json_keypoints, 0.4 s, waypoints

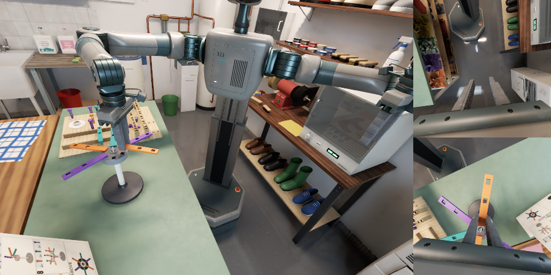R 627 -230 1140, 0 0 -100, 97 22 0, 21. L 362 553 1272, -1 0 -100, -70 71 1, 44. Base. Camera 1021 192 1595, -76 -23 -60, -36 93 10
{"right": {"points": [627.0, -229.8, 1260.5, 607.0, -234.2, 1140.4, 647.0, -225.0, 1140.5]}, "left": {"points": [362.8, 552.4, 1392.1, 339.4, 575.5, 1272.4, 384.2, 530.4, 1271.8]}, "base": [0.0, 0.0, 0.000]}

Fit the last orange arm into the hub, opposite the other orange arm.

{"right": {"points": [627.5, -231.3, 1244.4, 611.4, -234.8, 1124.4, 643.6, -227.4, 1124.4]}, "left": {"points": [362.9, 552.5, 1392.1, 339.4, 575.6, 1272.4, 384.3, 530.5, 1271.8]}}
